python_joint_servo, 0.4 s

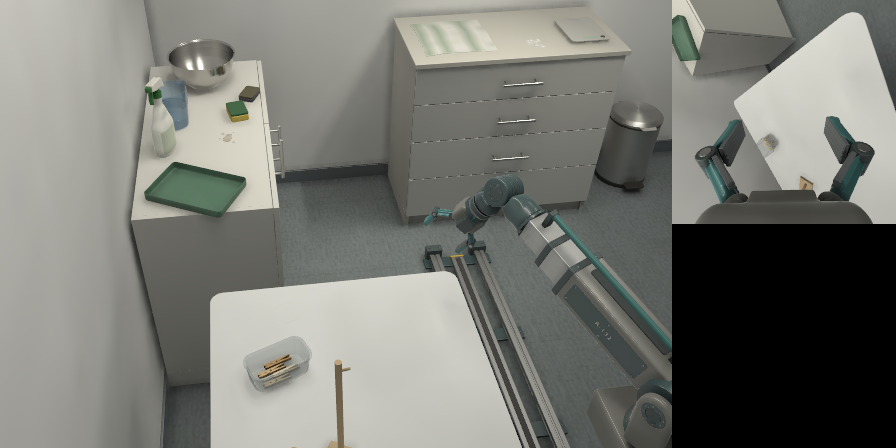R joints 63 108 51 51 18 -77 58, 406 -545 198, 50 -31 -81, -71 40 -58, 96. Torso joints 518. Base. Camera 840 807 1388, -9 -77 -64, -99 12 0
arm.servo_j([1.099, 1.886, 0.051, 0.051, 0.316, -1.348, 1.010])
arm.gripper.move(0.096)
torso.move(0.518)
base.move(0.000, 0.000, 0.000)

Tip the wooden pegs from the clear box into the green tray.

arm.servo_j([0.990, 1.861, 0.060, 0.060, 0.282, -1.360, 0.759])
